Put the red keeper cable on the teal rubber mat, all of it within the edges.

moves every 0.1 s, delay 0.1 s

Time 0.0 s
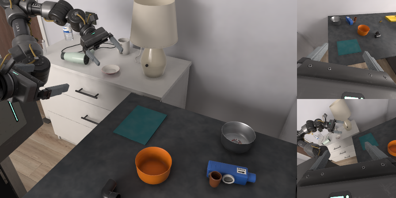C537 R435589395532540586586525456110e422593283 L462617479566550444430516431110e352581532

hold
B505500500
B519500500
B534500500
B543500500
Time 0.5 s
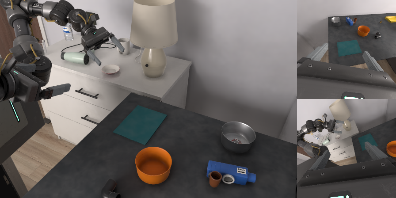C537 R438589393532540586587524456110e425593282 L465617478567549444430516431110e355581531

B541500500
B531500500
hold
hold
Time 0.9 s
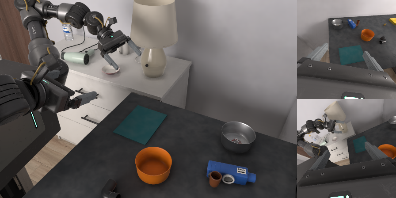C537 R455590387532540586586525456110e440593276 L482618471566550444430516431110e370581525

hold
hold
hold
hold
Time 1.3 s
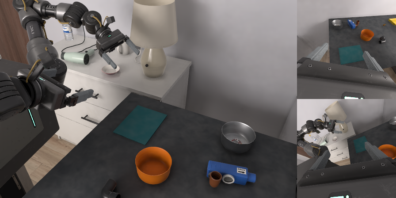C537 R453589388532540586587525456110e441593276 L480617472566549444430516431110e370581525

hold
hold
hold
hold
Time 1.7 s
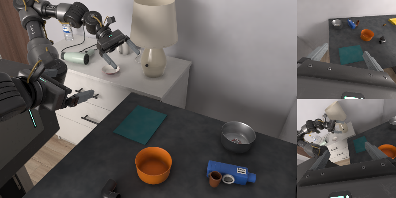C537 R453589388532540586587525456110e441593276 L480617472566549444430516431110e371581525

L502501498499500500493
L511503492496501500500e520517516
L524505484492503499481e541532530
L538507476488505499500e561534533
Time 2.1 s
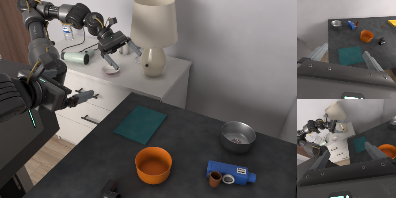C537 R453589387532540586587525456110e441593276 L483618470566547442429514431103e373583527

L547509470485506500483
L549509467485506501500
L549507466487506502487
L548507467490504503500
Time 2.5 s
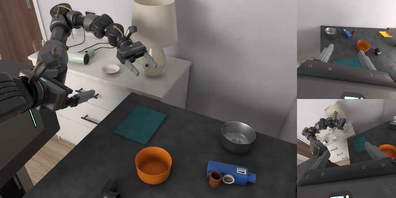C537 R453589388532540586586525456110e441593276 L502621458560534428423500436072e401596539

L548508468492503505488
L550510469496501508500
L551511469500498510488
L551512470505495511500
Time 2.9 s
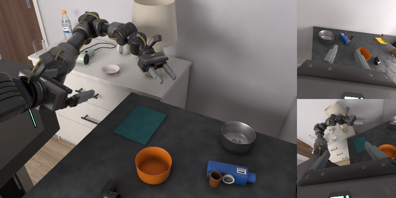C537 R453589388532540586586525456110e441593276 L523625446555533423421488439047e431605540

L551514472509493513488e589546460
L550516474514491515500e592535443
L549518473517489516488e588511431
L548519473521487517500e577486425
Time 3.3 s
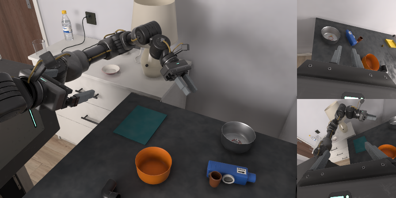C537 R453589388532540586586525456110e441593276 L543631435553553434431482430023e466622525

Re500500500 L547521474523485517500e563464422
L545524476525484517500e548448422
L543527479524484515500e535444421
L538529485519487511500e522456432
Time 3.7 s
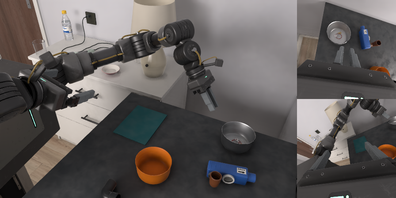C537 R453589388532540586586525456110e441593276 L563641424546581464449490414018e493611495

L531529489512491506500e513475449
L520524495506495502500e507490471
L510516499e503499489
L503508502e502500497
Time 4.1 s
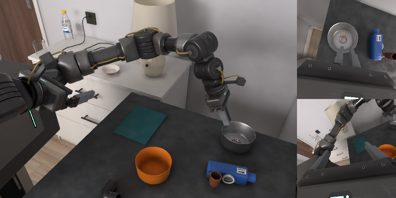C537 R453589387532540586586525456110e441593276 L573652420541589481459500409018e501599473

L501503501500500500500
hold
hold
hold
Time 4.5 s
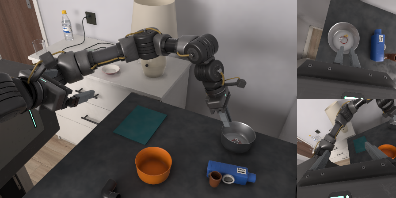C537 R453589387532540586586525456110e441593276 L574653420541589481459500409018e501599472

L506510496e501501495
L513521491e504504486
L520534486e507511477
L523539485e509521472
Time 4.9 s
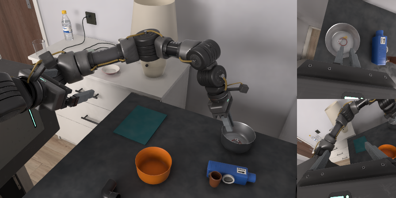C537 R453589388532540586586525456110e441593276 L577659418541589481459500409018e501599470

L520539488e508525475
L515533492
L508522497
L502513499
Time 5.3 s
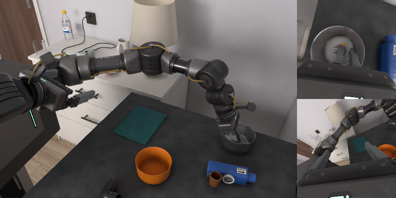C537 R454589387532540586586525456110e441593276 L585674413541589481459500409018e505608459

L500506500
hold
hold
hold
L499502500
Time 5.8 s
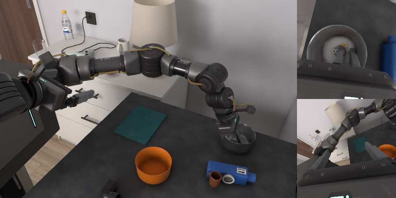C537 R453589388532540586587525456110e441593276 L585675413542589481459500409018e505610459

L499501500500500500482
hold
hold
hold
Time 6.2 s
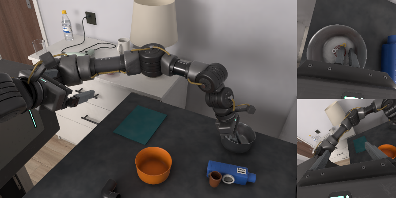C537 R453589388532540586586525456110e441593276 L585675413542589481459500409008e505610460

hold
hold
L500500500
L500490500
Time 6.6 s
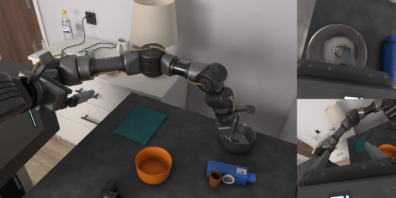C537 R453589388532540586586525456110e441593276 L585675413542589481459500409000e505610459

L500478500
L500464500
L499455501
L499450503
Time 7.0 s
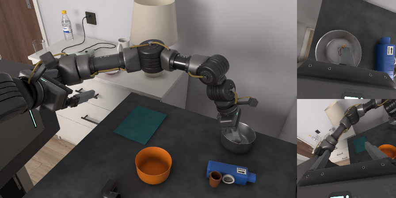C537 R453589388532540586586525456110e441593276 L585665413542589481459500409000e504605459

L498450504
L498452505e493465489
L498455506e491464489
L498462506
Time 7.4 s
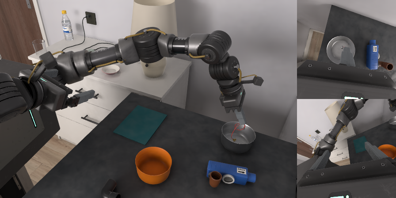C537 R453589388532540586586525456110e441593276 L585645415542589481459500409000e502593456

L497472505
L499486504
hold
hold
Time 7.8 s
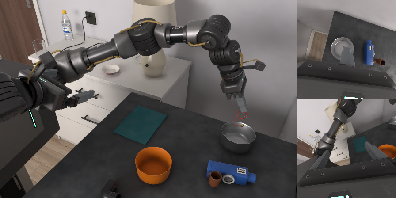C537 R453589388532540586586525456110e441593276 L584635417542589481459500409000e500585454

hold
hold
hold
hold
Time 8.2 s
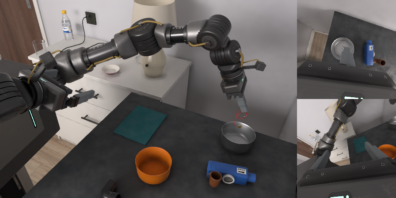C537 R453589387532540586586525456110e441593276 L584635417542589481459500409000e500585453

hold
hold
hold
hold
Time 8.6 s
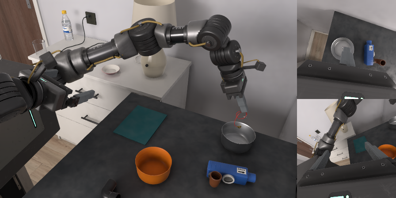C537 R453589388532540586586525456110e441593276 L584636417542589481459500409000e500585453

L487499505501501501500e496494520
L474499511501502501500e491488541
L459499519501504502500e486485555
L450500523502505503500e481485556
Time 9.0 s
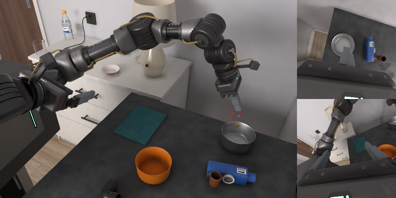C537 R454589387532540586586525456110e441593276 L577635419541589481457501410000e498582461

L446500524503506503500e479488553
L446501523503507503500e477489547
L446501523503508504500e476491544
L446500524502508505500e474489539
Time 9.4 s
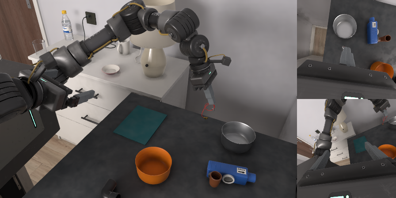C537 R453589387532540586587525456110e441593276 L556636428536591481449502414000e489577482

L445500524502508505500e474493538
L445501524503508505500e476498535
L446504524503508504500e475499534
L447508523503508504500e475503533
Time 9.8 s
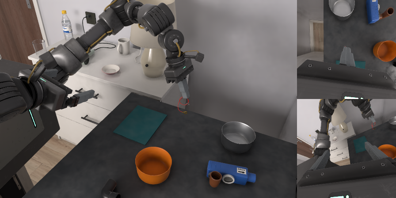C537 R453589388532540586587525456110e441593276 L534636437529594481440502420000e479575498

L449517522502508504500e479512532
L453526521502508505500
L461536517502507504500
L468544512502506504500
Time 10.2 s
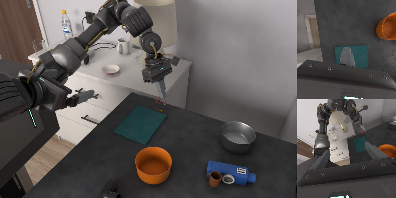C537 R453589388532540586587525456110e441593276 L513644446523595480431501427000e469579512

L474550504501505503500
L479550497
L485543493500502501500
L489534493
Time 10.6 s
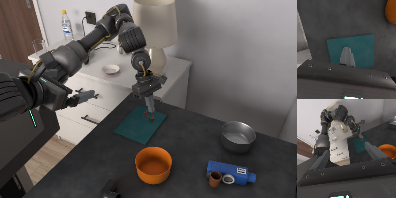C537 R453589388532540586586525456110e441593276 L503664447519596480427500431000e470590517

L493526494
L494521495
L497512497
L498505499
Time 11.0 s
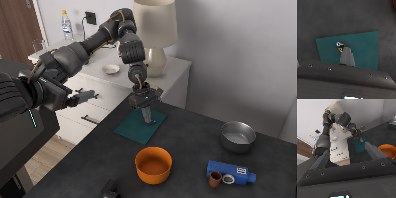C537 R453589388532540586586525456110e441593276 L501674444518596480427500432000e473595516

hold
hold
hold
hold
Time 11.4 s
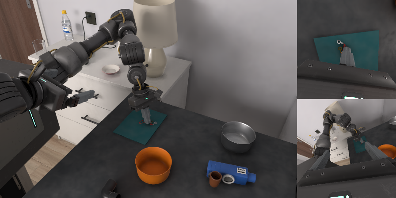C537 R453589388532540586586525456110e441593276 L500674444518596480427500432000e474595515

hold
hold
hold
hold
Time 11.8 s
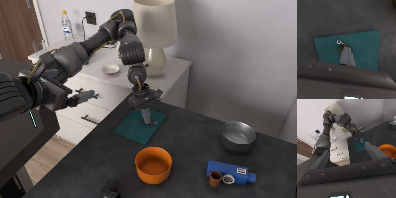C537 R453589388532540586586525456110e441593276 L500674444518596480427500432000e474595515

L500500500500500500520
hold
hold
hold
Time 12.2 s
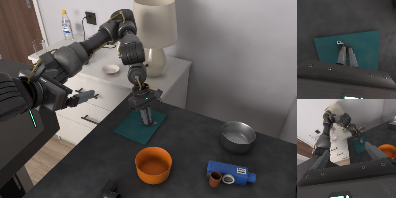C537 R453589388532540586586525456110e441593276 L500674444518596480427500432015e474595515

L500498500500500500508
L499491501
L499482502500500500532
L497471503e490485503
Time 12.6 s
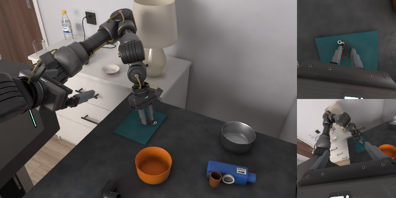C537 R453589388532540586586525456110e441593276 L500672444518596480427500432035e473595516

L496461503500500500540e488482503
L495456504501500500537e488482503
L496456504501500500539e488482503
L497463504
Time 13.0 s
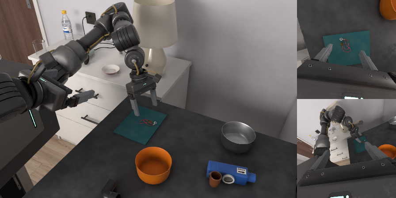C537 R453589388532540586587525456110e441593276 L499656446519596480427500432092e468589517

L498474503
L499487501
hold
hold
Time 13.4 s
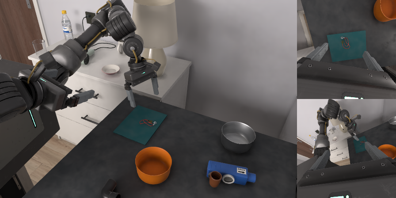C537 R453589388532540586586525456110e441593276 L498647447519596481427500432110e465584518

hold
hold
hold
hold
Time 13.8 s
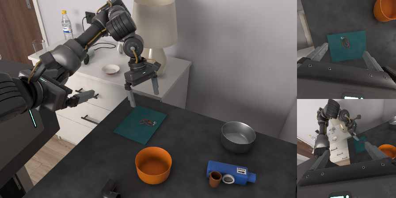C537 R453589388532540586586525456110e441593276 L498647447518596481427500432110e465584518

hold
hold
hold
hold
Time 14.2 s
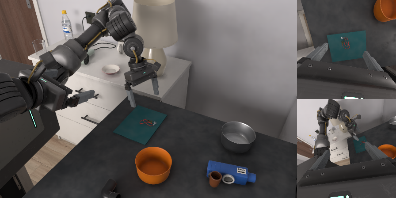C537 R453589388532540586586525456110e441593276 L498647447518596481427500432110e465584518

hold
hold
hold
hold
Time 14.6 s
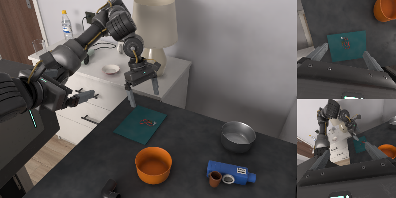C537 R453589388532540586586525456110e441593276 L498647447518596481427500432110e465584518

done
